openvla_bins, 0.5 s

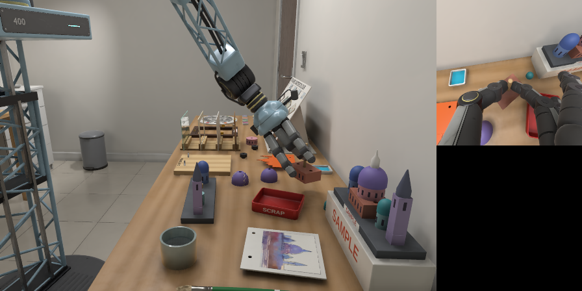R 239 19 895, 68 73 1, -30 29 -91, 3, tips 0 -14 176, 30 104 172, 0 12 178, -30 104 172. Base. Camera 410, -1 -96 -30

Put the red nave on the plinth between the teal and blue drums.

45 102 113 127 151 136 1 128 128 128 128 123 130 128 128 128 128 127 129 128 128 128
